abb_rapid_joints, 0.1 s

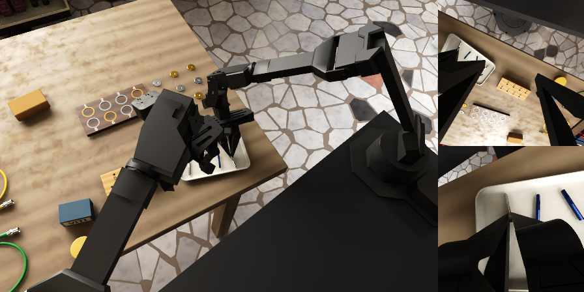R joints 35 41 84 28 81 41, 346 -157 15, -57 17 -81, 30 96 0, 4. L joints 61 30 52 4 100 62, 286 31 232, -7 -2 -100, 0 100 -2, 66. Camera 68 186 826, 33 -36 -87, -63 -77 8
T_ROB_R: MoveAbsJ [34.6,40.6,83.9,28.1,81.3,41.1], vmax, fine, tool0;
T_ROB_R: g_MoveTo 3.8;
T_ROB_L: MoveAbsJ [61.0,29.8,51.7,4.3,99.7,61.8], vmax, fine, tool0;
T_ROB_L: g_MoveTo 66.0;

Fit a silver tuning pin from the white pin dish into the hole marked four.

T_ROB_R: MoveAbsJ [34.8,38.9,83.9,27.1,81.6,42.2], vmax, fine, tool0;
T_ROB_R: g_MoveTo 0.0;
T_ROB_L: MoveAbsJ [59.1,26.4,60.0,3.9,91.6,53.4], vmax, fine, tool0;
